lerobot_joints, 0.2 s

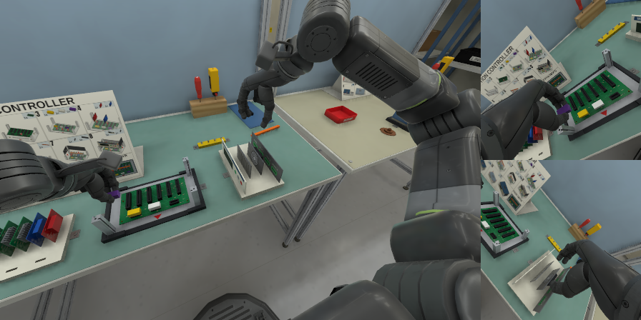R joints 106 60 -70 116 87 -85 37, 442 -219 271, 0 0 -100, 94 34 0, 46, tips 15 16 124, 24 77 125, 6 78 125, -10 40 66, -21 40 60. L joints 93 51 -79 129 60 -89 76, 436 159 146, 2 0 -100, -100 1 -2, 11, tips 15 -34 124, 24 -59 125, 6 -59 125, -10 -43 56, -22 -42 51. Torso joints 270. Base. Camera 99 -32 503, 65 -29 -70, -38 -92 2
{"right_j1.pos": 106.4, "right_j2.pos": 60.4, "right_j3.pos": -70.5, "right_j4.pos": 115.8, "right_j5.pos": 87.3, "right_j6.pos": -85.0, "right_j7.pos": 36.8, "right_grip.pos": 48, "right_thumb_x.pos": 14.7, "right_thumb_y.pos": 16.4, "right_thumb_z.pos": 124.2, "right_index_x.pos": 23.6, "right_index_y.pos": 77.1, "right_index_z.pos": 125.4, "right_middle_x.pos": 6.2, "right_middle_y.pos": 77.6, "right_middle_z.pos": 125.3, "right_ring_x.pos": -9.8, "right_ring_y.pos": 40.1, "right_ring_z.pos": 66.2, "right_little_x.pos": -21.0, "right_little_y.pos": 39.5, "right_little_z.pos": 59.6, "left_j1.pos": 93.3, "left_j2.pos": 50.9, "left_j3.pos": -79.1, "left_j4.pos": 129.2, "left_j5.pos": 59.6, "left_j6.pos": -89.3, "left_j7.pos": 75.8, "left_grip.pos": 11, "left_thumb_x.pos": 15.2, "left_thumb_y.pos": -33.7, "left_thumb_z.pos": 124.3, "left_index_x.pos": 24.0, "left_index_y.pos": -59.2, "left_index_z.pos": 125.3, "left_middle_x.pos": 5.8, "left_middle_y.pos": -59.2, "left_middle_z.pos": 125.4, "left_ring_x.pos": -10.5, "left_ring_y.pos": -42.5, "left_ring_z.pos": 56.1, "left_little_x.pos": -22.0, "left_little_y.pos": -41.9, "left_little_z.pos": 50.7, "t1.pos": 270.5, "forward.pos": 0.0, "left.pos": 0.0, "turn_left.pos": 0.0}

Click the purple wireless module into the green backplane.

{"right_j1.pos": 106.4, "right_j2.pos": 60.5, "right_j3.pos": -70.4, "right_j4.pos": 115.8, "right_j5.pos": 87.3, "right_j6.pos": -85.0, "right_j7.pos": 36.8, "right_grip.pos": 48, "right_thumb_x.pos": 14.7, "right_thumb_y.pos": 16.7, "right_thumb_z.pos": 124.2, "right_index_x.pos": 23.6, "right_index_y.pos": 77.0, "right_index_z.pos": 125.4, "right_middle_x.pos": 6.1, "right_middle_y.pos": 77.8, "right_middle_z.pos": 125.3, "right_ring_x.pos": -9.9, "right_ring_y.pos": 40.1, "right_ring_z.pos": 65.7, "right_little_x.pos": -20.8, "right_little_y.pos": 39.5, "right_little_z.pos": 59.8, "left_j1.pos": 95.7, "left_j2.pos": 38.4, "left_j3.pos": -79.3, "left_j4.pos": 123.6, "left_j5.pos": 61.2, "left_j6.pos": -94.5, "left_j7.pos": 81.0, "left_grip.pos": 0, "left_thumb_x.pos": 17.3, "left_thumb_y.pos": -55.8, "left_thumb_z.pos": 116.2, "left_index_x.pos": 22.0, "left_index_y.pos": -49.4, "left_index_z.pos": 121.6, "left_middle_x.pos": 6.1, "left_middle_y.pos": -48.3, "left_middle_z.pos": 120.4, "left_ring_x.pos": -10.7, "left_ring_y.pos": -42.7, "left_ring_z.pos": 55.8, "left_little_x.pos": -21.6, "left_little_y.pos": -41.9, "left_little_z.pos": 50.7, "t1.pos": 270.0, "forward.pos": 0.0, "left.pos": 0.1, "turn_left.pos": 0.0}
